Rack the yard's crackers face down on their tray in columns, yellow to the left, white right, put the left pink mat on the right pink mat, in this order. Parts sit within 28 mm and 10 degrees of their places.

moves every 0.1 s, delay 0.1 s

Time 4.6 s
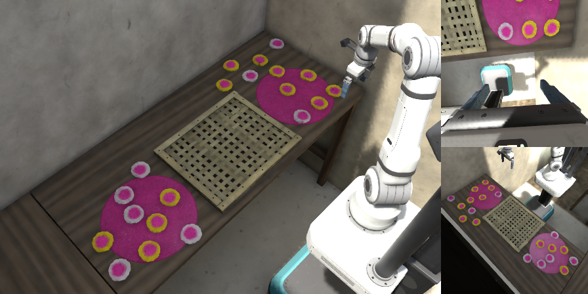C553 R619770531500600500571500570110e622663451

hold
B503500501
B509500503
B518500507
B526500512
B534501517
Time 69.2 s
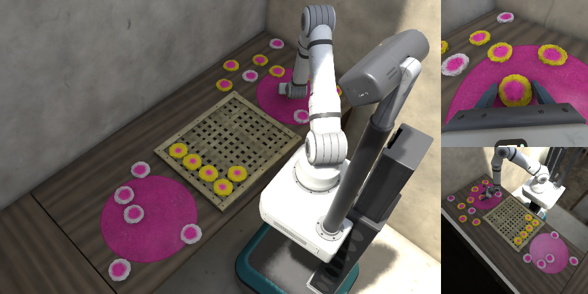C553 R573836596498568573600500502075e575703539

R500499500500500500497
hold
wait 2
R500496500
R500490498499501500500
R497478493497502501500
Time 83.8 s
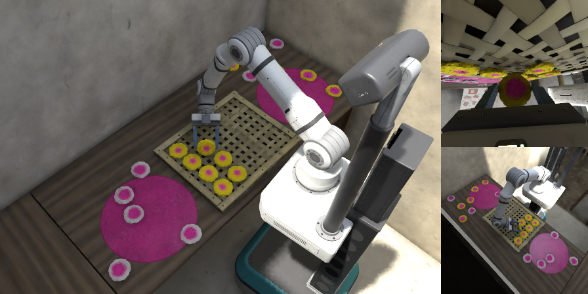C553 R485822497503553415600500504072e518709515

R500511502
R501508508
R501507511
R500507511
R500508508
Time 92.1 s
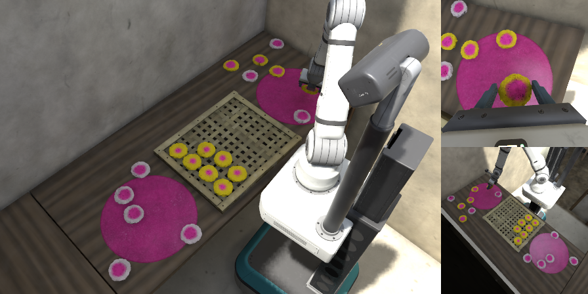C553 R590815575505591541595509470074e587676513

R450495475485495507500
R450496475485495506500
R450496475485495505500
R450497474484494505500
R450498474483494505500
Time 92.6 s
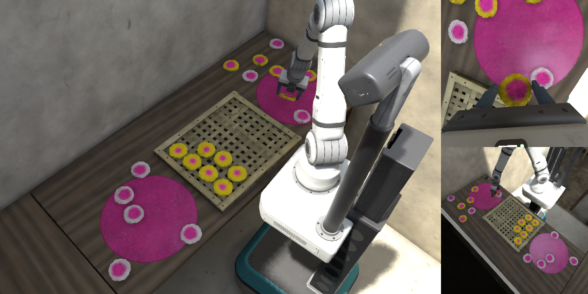C553 R565813560493599516596511475074e576672507

R450499474483494505500
R450500475483493504500
R450500475483493503500
R451501474482493502500
R451501474482493502500
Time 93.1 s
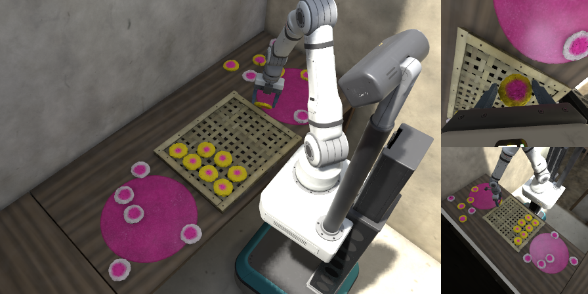C553 R541812548487598487598510482074e565675508

R450502474482492501500
R450502474482492501500
R450503474482492500500
R451503475482492499500
R451504475483491499500
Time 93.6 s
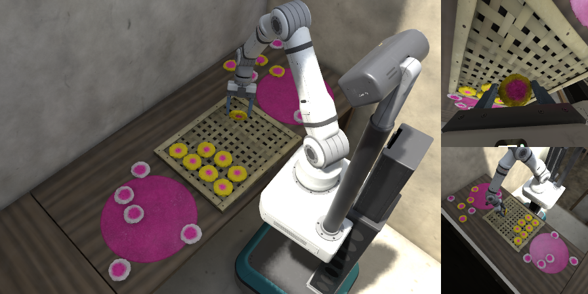C553 R513813532492587452600506494074e548684513

R450505475483491499500
R451507474484491498500
R452508474484491498500
R453510475484491498500
R456511477485492497500
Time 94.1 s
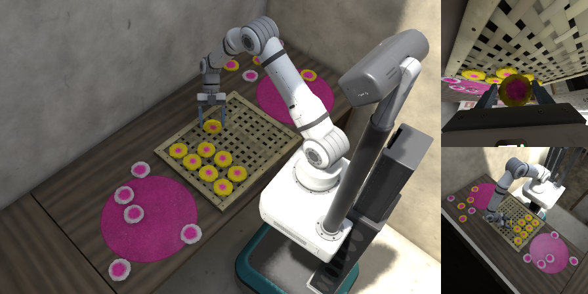C553 R487816518506569428599502510074e527700516

R461514480486492497500
R471513485489494498500
R483509491493497498500
R493504496496499499500
R497502498
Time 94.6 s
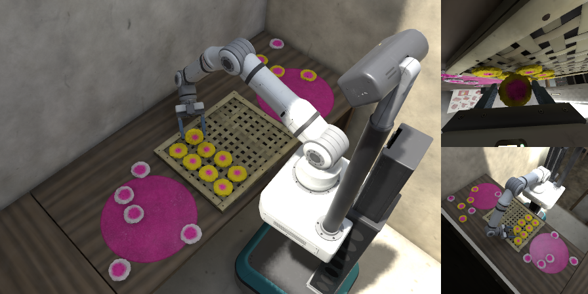C553 R472822509518554418598499521074e512721516

hold
hold
hold
hold
R500506501
R500511503
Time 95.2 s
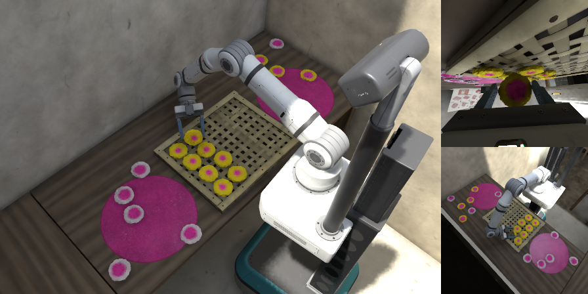C553 R472822509518553417598500521074e511723516

R499511507
R498508510
R498507511
R498506510
R499507507
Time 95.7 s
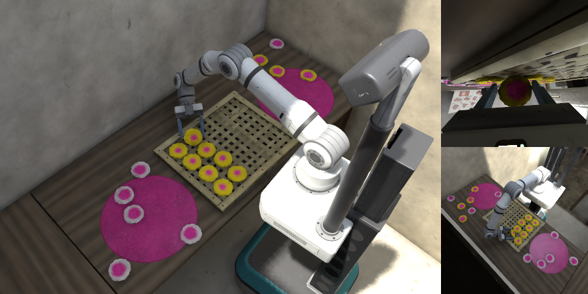C553 R471827514518553417598500521074e510729519

R499507504500500500509
R499505502
hold
R501500500
R501498500
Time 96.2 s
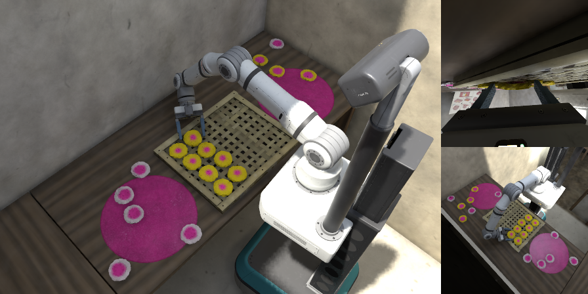C553 R470830515518553417598500521083e510733520

R501495500502500501500
R502491502504500502500
R509484509508501504500
R516479518512504506500
R525480527514506507500
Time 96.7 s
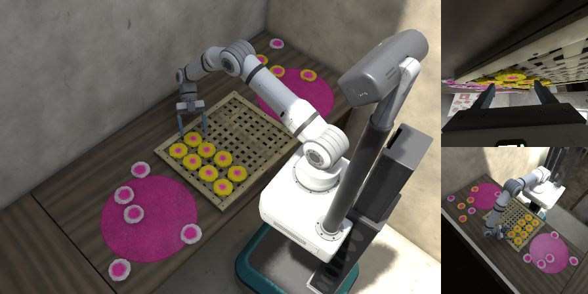C553 R473825518514560422598502520083e512725519

R531484534515507507507
R533489538516507506500
R534492539517507505500
R535494539517507505500
R535495540517506505500
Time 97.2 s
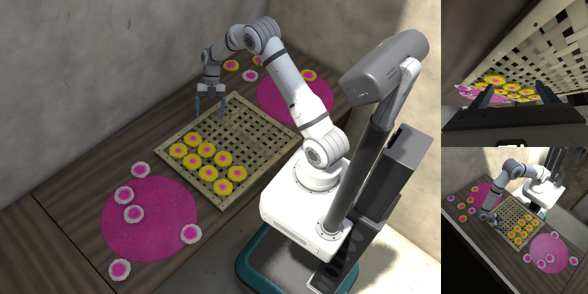C553 R489818537497581441599510508090e529704521

R535496540518505504500
R535497540518505503500
R535498540518505502500
R536499541519504502500
R536499541519503501500
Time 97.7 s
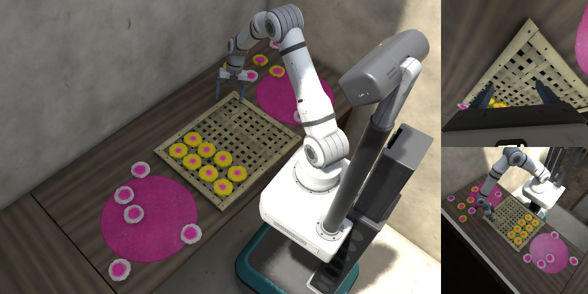C553 R507817559486595471599516503090e545692521

R536500540519503501500
R535500541518503500500
R535501541518502499500
R535501541518501499500
R535501540518501498500
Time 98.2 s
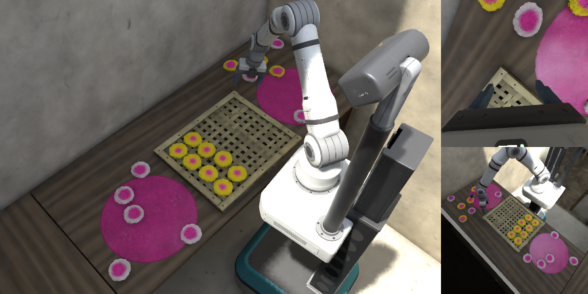C553 R526817581484599504599516504090e557687521

R535502540518501498500
R535503540518501497500
R535504541517501497500
R535505541517501496500
R535507541517500496500
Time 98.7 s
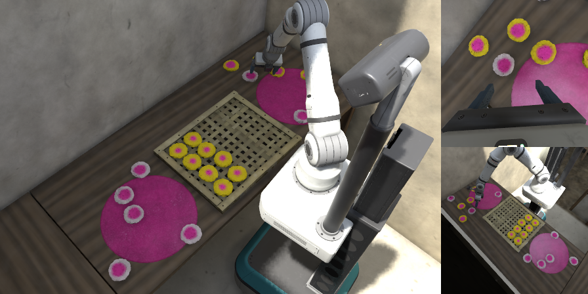C553 R545818603487593535599511507090e565689525

R534507540517500495500
R533509536515500496500
R528509531513499496500
R519507521509499497500
R510504512505500498500
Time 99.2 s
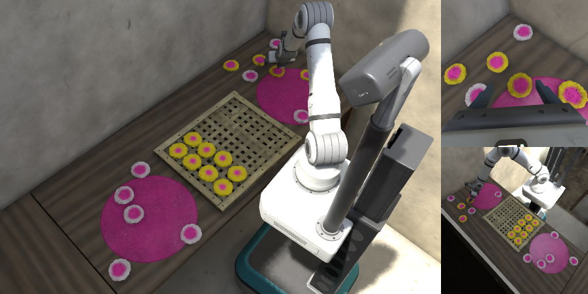C553 R561822622493581559600502510090e571696534

R504501505
R501501501501500500500
hold
hold
R500500500
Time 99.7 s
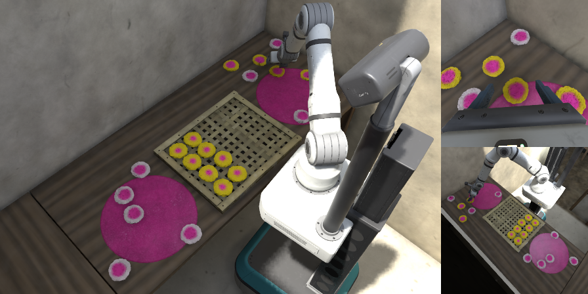C553 R562823624494579561600500510090e573699535

hold
R500501500
R500506500502500500500
R501513501505501500500
R501519502509501500500
R500521502510500501497
R500519501509500501500
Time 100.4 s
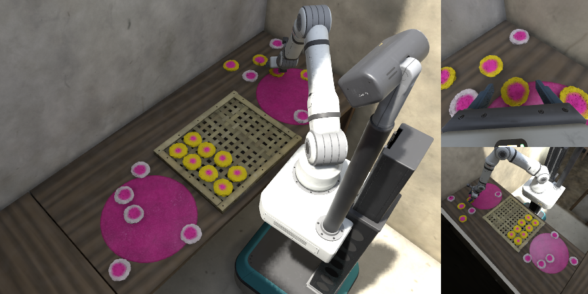C553 R563829624494573568600500509090e572703538

R500516500506500501500
R500512500503500500497
R500507500
R500503500
hold
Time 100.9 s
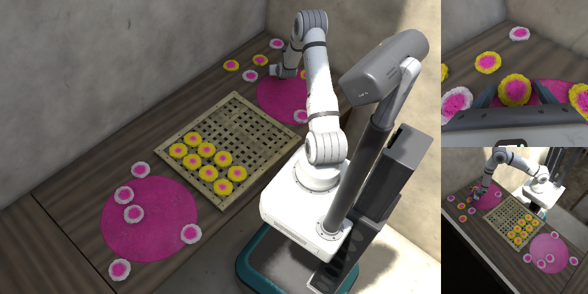C553 R562836625494568573600500509084e571710543

R500500500
R500500500499500500497
hold
R500499500500500500497
hold
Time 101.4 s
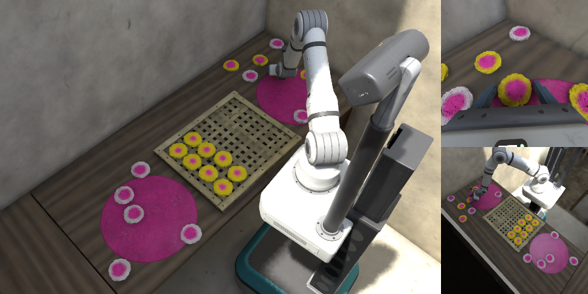C553 R562836625494568573600500509078e571710543

R500500500500500500497
hold
R500500500500500500497
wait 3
R500497499
R500493499
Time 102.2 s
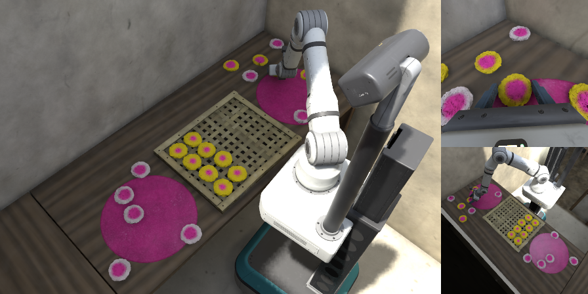C553 R562836625494568573600500509074e571710543

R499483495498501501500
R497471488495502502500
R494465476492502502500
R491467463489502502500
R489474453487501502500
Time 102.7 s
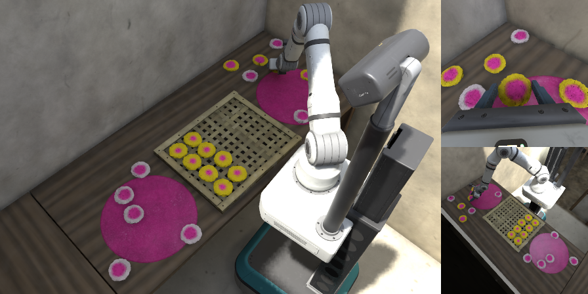C553 R561823617494574567600503506074e571699536

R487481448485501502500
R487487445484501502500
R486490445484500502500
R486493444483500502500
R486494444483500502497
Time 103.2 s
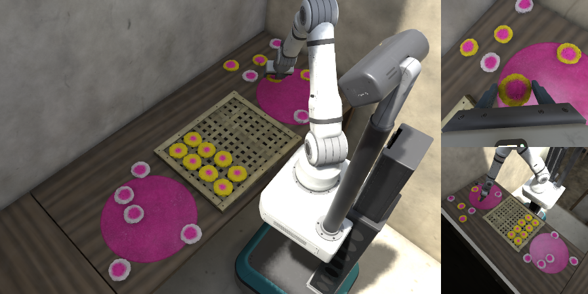C553 R554814590492589545600507504072e569682519

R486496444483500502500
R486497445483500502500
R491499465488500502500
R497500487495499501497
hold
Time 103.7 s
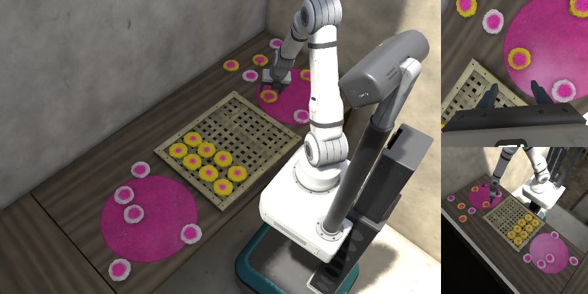C553 R549812566489597522599511501067e568674508

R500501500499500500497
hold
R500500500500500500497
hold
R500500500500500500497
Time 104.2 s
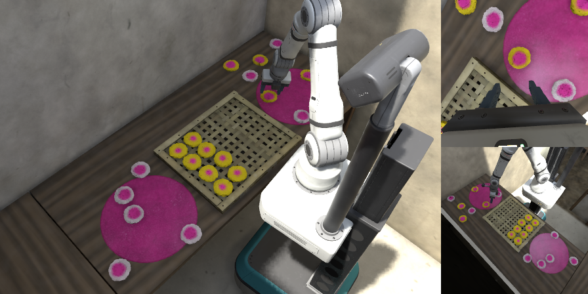C553 R549813566489597521599511501061e568674508

R500500500500500500529
hold
hold
hold
hold
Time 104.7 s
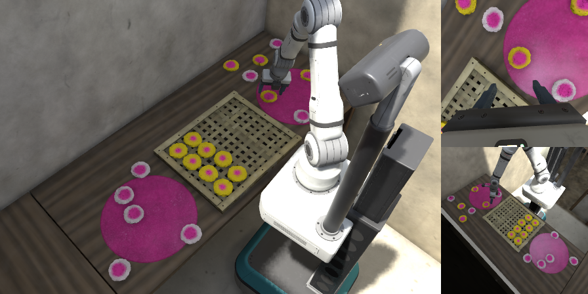C553 R549813566489597521599511501082e568674508

hold
hold
hold
R500500502502499499500
R501500506504498499500
R502503513508495498500
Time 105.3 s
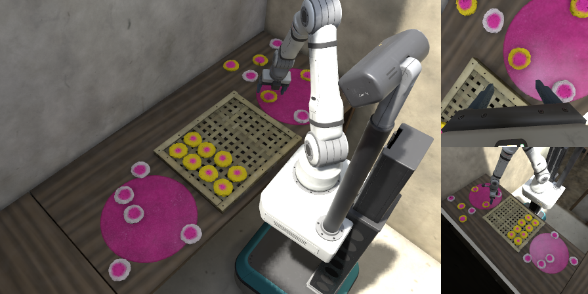C553 R549813566489597523599510503090e568674508

R503505520512494497500
R504510525514493496500
R504513526514492496500
R503519523512492497500
R502522518510493498500
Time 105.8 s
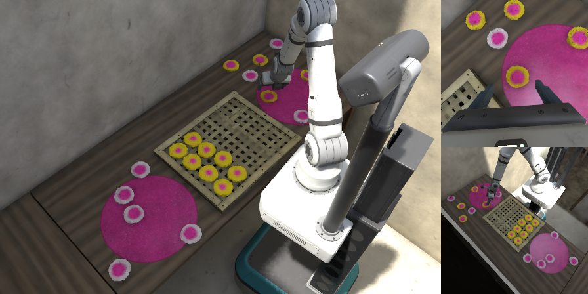C553 R550818578490590542599503517090e567678514

R502518511507495499500
R501511506
R501505502501499500500
hold
hold
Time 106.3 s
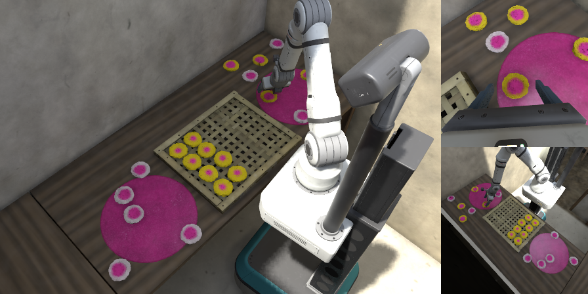C553 R551825582488587548597500523090e566685522

hold
R500503502505500501500
R500508503510500502500
R500513503514500503500
R500515503516500503497
R500516501515500503500
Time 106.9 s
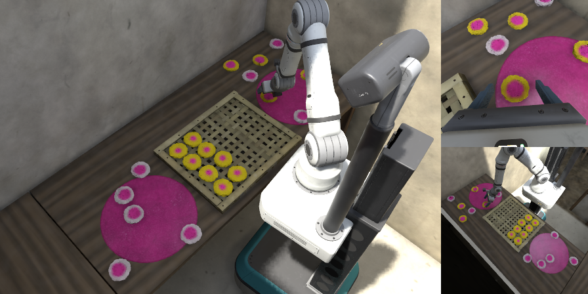C553 R551828583486580559597500523090e565690526

R500516501512500503500
R500513500507500502497
R500508500
R500503500
R500501500
